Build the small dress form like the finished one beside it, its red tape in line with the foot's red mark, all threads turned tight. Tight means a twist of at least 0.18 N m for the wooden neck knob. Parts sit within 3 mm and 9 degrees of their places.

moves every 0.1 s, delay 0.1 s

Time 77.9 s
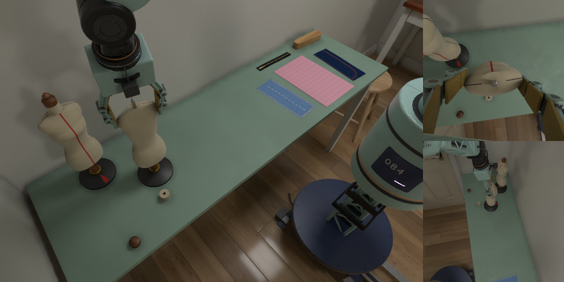C553 R451636378490597522591500542119e547475365

hold
hold
hold
R502494495
R505488490
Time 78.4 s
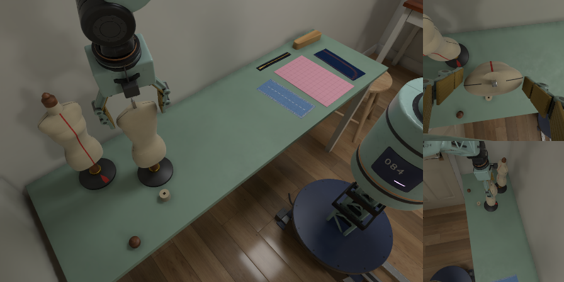C553 R451635378490597522591500542134e547474365

R508480483
R510480478
R512498473503500501500
R514522470505499502500
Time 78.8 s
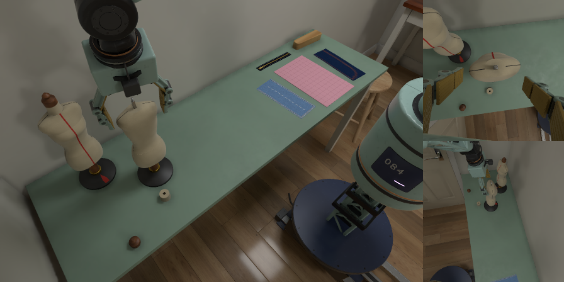C553 R455629369489597523591501542133e552469360

R512540471507499503500
R512545476507499503460
R510547479507499503460
R509548480507499503460
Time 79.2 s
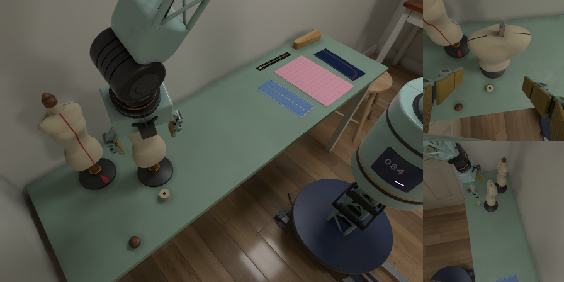C553 R460647358484593533590500543131e547477347

R509547481506499503460
R510548481506499503460
R509548482506499503460
R509548482506498503473
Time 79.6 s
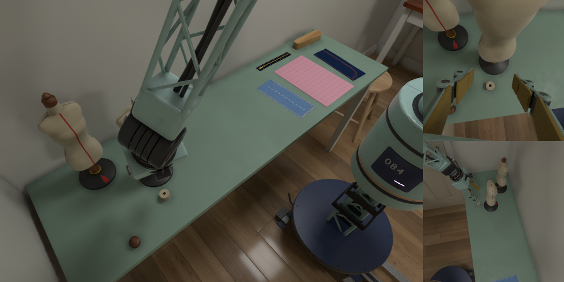C553 R464667351480589541590500544075e539491334

R508548484506498503500
R507548486506499504500
R504544490505499503500
R503537495503499502500
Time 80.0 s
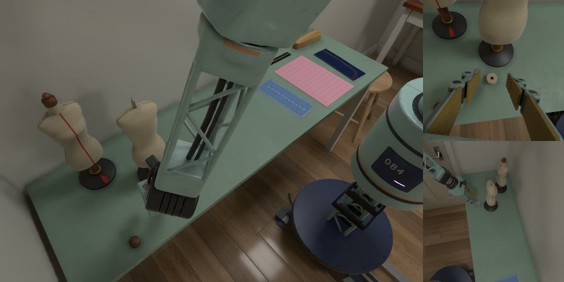C553 R467687345476584549589499545062e532508321

R500526501502499502500
R498517503
R498508502
hold
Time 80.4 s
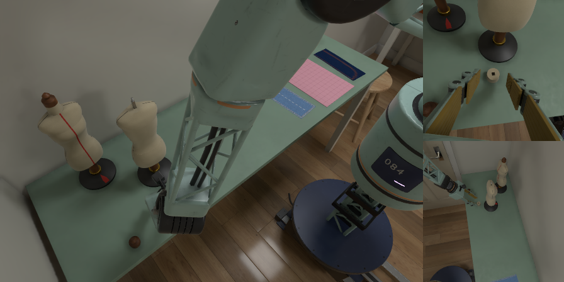C553 R466695345474582550589500546062e528516319

hold
hold
R498504504
R497509507
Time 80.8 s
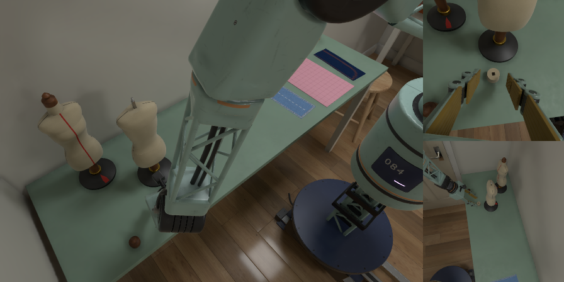C553 R466696346474583550589500546062e528516319

R495516510
R494518511
R494517511
R496514509
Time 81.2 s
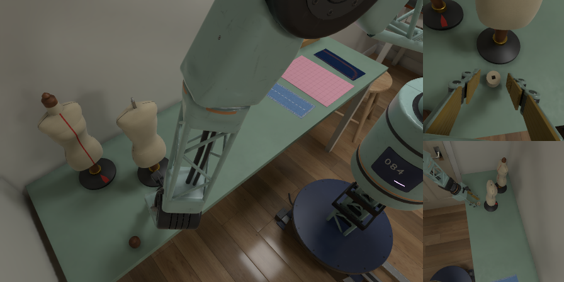C553 R464703350474583550589500546062e524522322

R497510505
R498505503
R499502501
hold
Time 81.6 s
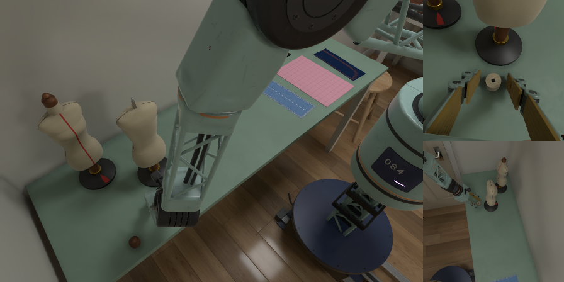C553 R463706352474583550589500546062e523525323

hold
hold
R500500500500500500462
hold
hold
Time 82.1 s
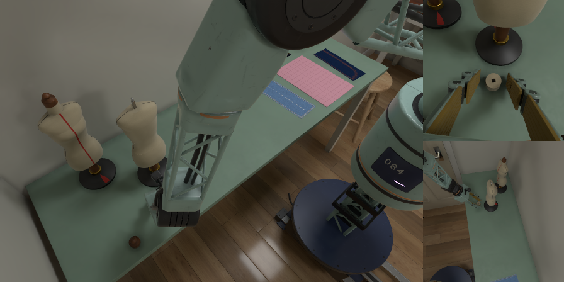C553 R463706352474583550589500546052e523525323

hold
hold
hold
R500499500
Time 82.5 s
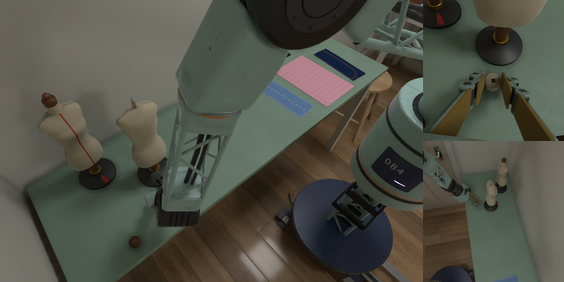C553 R463706352474583550589500546035e523525323

R500495500
R500489500
R500479501
R500470501
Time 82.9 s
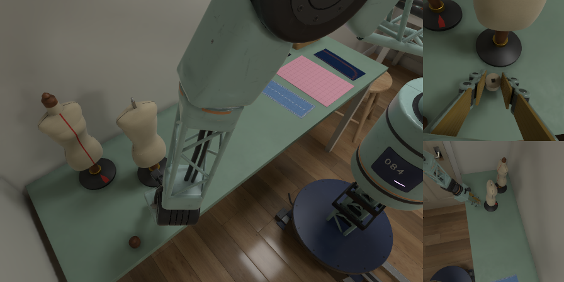C553 R463701352473583550589501546035e524521324

R500459502500501499500
R498451503
R498446504500502499500
R498445505
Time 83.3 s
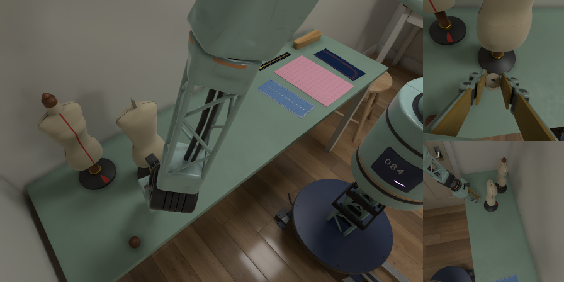C553 R462682353474583549589501546035e532504328

R498445506
R498445505
R498445505501502500500
R498446504
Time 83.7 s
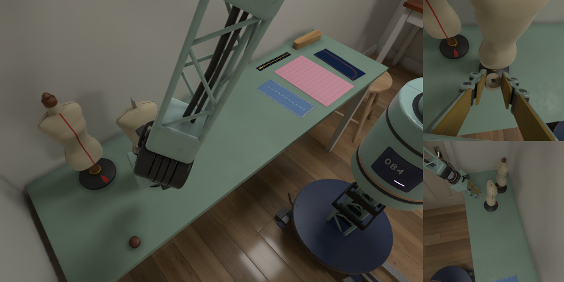C553 R461659355474583549589501545035e542488333

R498446505501502499500
R497445505
R497446505501502499500
R497446506
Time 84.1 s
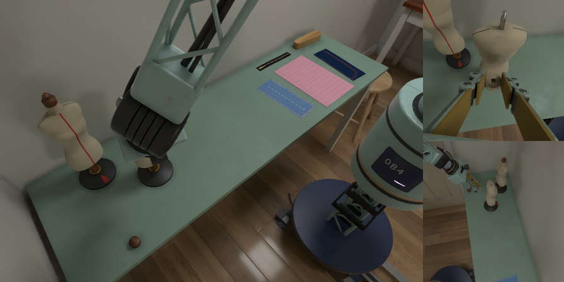C553 R461636357476583550590501543035e553474338

R496446507
R495448510501501500500
R494455513
R493464515
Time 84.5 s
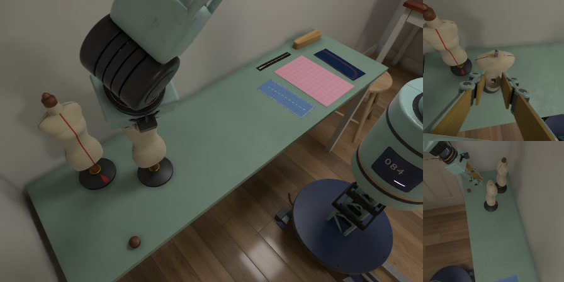C553 R459614361476583550591500543035e562464343

R493477514502501500500
R494488513
R496496508
hold
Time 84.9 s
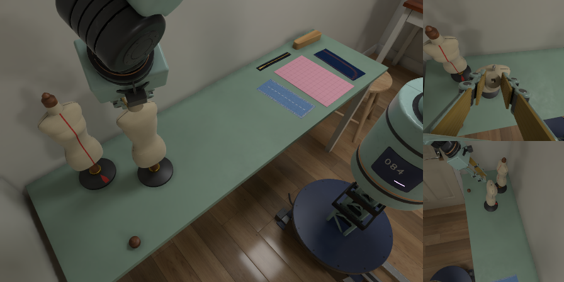C553 R456607366477583551591499542035e564462346

R500500500500500501500
hold
R500500500
R499500500
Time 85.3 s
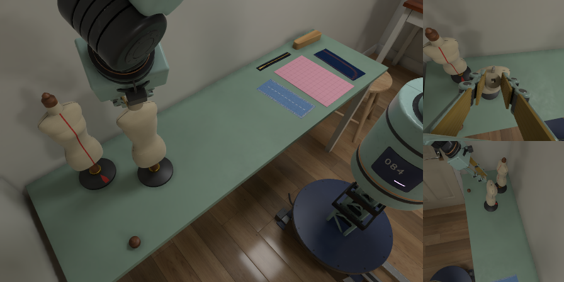C553 R456607366476583551591500542035e564462346

R498500505
R496501510
R492501517
R490501520
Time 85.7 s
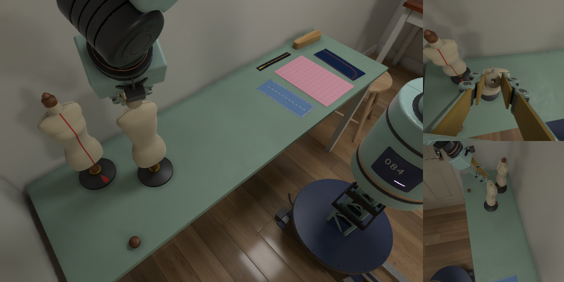C553 R455608370477583551591500542035e563462348

R491502521
R492503518
R495504512
R497505507
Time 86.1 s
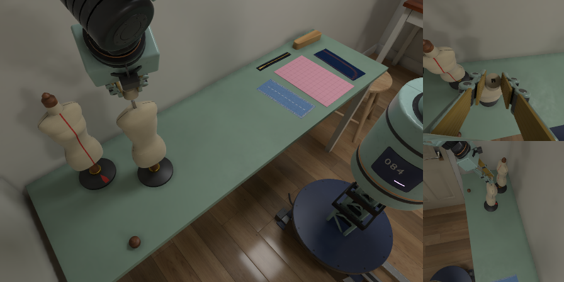C553 R451609377477583551591500541035e560463352

R499507503
R499509500
R500509499
R500508500
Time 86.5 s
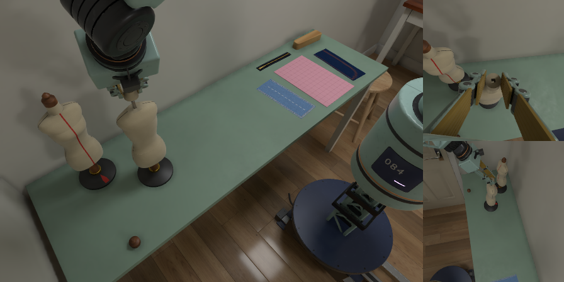C553 R451612378476583551591500542035e558465352

R500507500
R500506500
R500505500
R500504500
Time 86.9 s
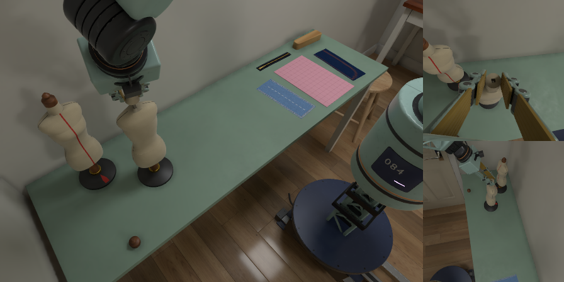C553 R451615378476583551591500542035e557466352

R500504500
hold
R500502500
hold
